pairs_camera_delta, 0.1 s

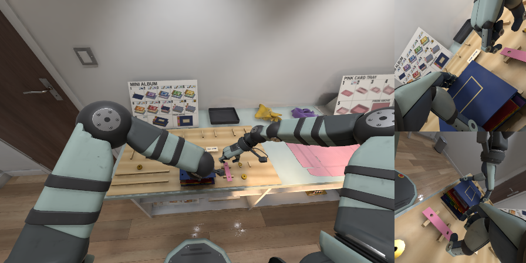R 148 147 626, 0 70 71, -100 5 -5, 20, tips 14 16 91, 14 62 92, 6 36 62, -9 34 55. L 3 162 602, 0 69 72, 8 72 -69, 81, tips 13 23 96, 18 -94 101, 4 -91 105, -11 -92 101. Base. Camera 615, 0 -71 -71

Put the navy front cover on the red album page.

R: position x=+0 y=+4 z=+0 thumb thumb_x=+0 thumb_y=+0 thumb_z=+0 index index_x=+0 index_y=+0 index_z=+0 middle middle_x=+0 middle_y=+0 middle_z=+0 ring ring_x=+0 ring_y=+0 ring_z=+0 | L: position x=+0 y=+2 z=+1 rotation rx=-0.1 ry=+0.3 rz=+0.4 thumb thumb_x=-2 thumb_y=-1 thumb_z=+1 index index_x=+0 index_y=+2 index_z=+1 middle middle_x=+0 middle_y=+6 middle_z=+1 ring ring_x=+0 ring_y=+3 ring_z=+1 | base forward=+0 left=+0 turn_left=+0.0
